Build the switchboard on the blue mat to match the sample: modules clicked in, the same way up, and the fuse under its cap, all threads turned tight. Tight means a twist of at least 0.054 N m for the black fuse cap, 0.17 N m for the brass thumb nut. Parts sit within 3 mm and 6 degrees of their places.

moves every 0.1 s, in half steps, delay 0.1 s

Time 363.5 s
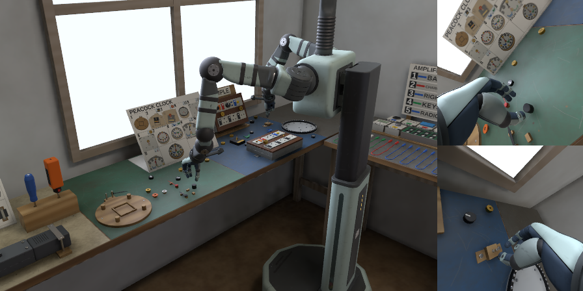C524 R570686777500600500530500595008t513525604i513554605m505537563r492534555e588579731 L472690599500600500568500426032t513483605i520438606m505438605r492466555e497577581

hold
hold
hold
R502506503
R505512507
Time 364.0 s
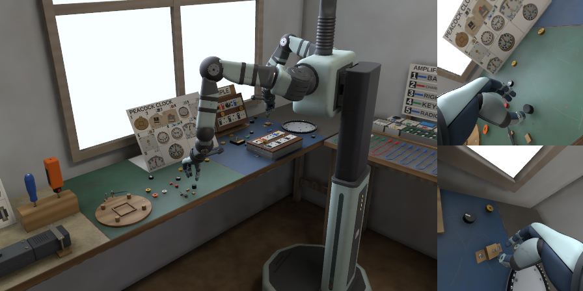C524 R570687777500600500530500595009t513524604i513555605m505537563r492534556e588579731 L472690599500600500568500426032t513483605i520438606m505438605r492466555e497576581

R507522510
R506526513
R506530508
R505528504
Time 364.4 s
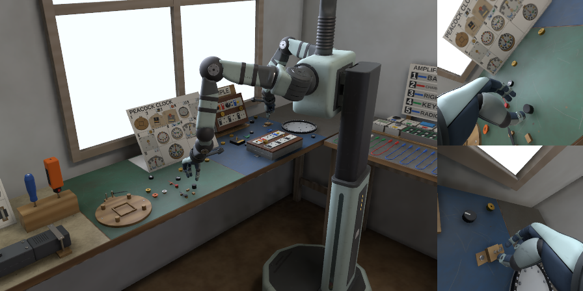C524 R571691779500600500530500595009t513524604i513555605m505537563r492534556e588584732 L472690599500600500568500426032t513483605i520438606m505438605r492466555e497576581

R503524501
R502516499
hold
R502502499
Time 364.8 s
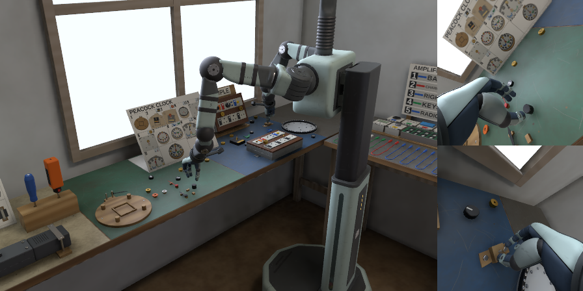C524 R571696780500600500530500595009t513524604i513555605m505537563r492534556e587588732 L472690599500600500567500426032t513483605i520438606m505438605r492466555e497576581

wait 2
Rt500502500i500499500
Rt500505500i500496500
Rt500505500
Rt500505500i501495500
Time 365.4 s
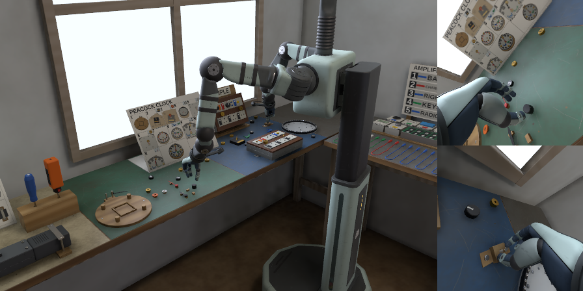C524 R571696780500600500530500595006t513527604i513552605m505537563r492534556e587588732 L472690599500600500568500426032t513483605i520438606m505438605r492466555e497576581

Rt500504500i501495500
Rt500504500i501495500
Rt500504500i500495500
Rt500502500i500497500
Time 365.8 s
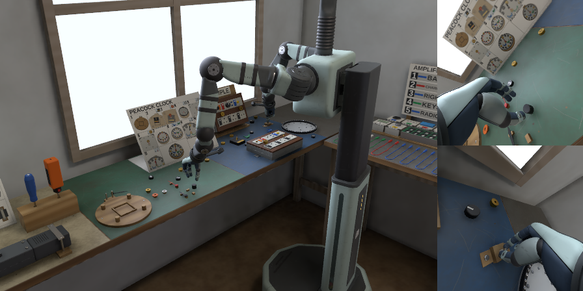C524 R571696780500600500530500595000t513531605i514548606m505537563r492534556e587588732 L472690599500600500568500426032t513483605i520438606m505438605r492466555e497576581

Rt500503499i500497499m500500499r500500499
Rm500500498r500500498
Rm500500497
Rr500500498
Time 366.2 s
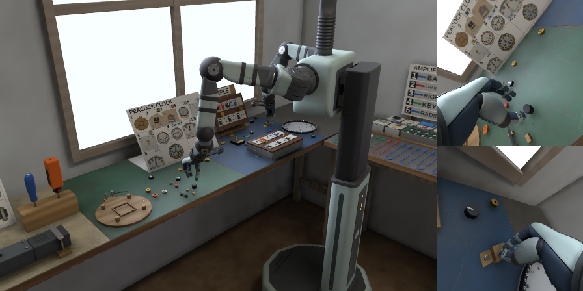C524 R571696780500600500530500595000t513531605i513547606m505537561r492534554e587588732 L472690599500600500568500426032t513483605i520438606m505438605r492466555e497576581

hold
hold
R503494501
R503490501
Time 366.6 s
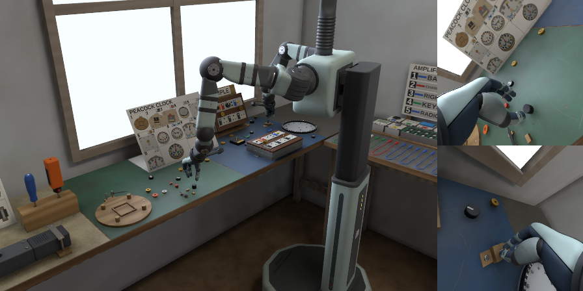C524 R571696780500600500530500595000t513531605i513547606m505537560r492534553e587588732 L472690599500600500568500426032t513483605i520438606m505438605r492466555e497576581

R503478501
R502466499
R502452499
R504442499
